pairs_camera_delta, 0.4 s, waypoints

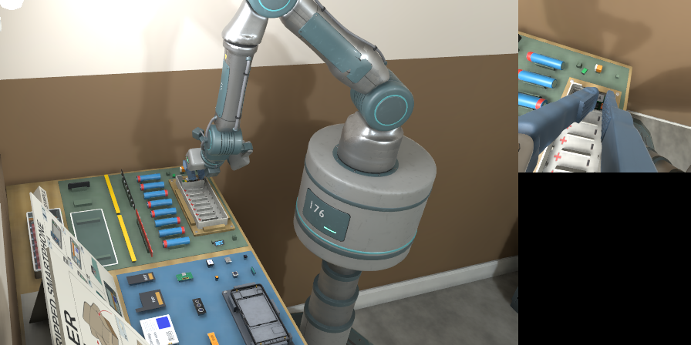R -167 2 1617, -33 33 89, 92 -11 38, 12. Base. Camera 958, 13 -82 -55

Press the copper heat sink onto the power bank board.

position x=-6 y=-7 z=-8 rotation rx=+0.0 ry=-0.1 rz=+0.0 | base forward=+0 left=+0 turn_left=+0.0
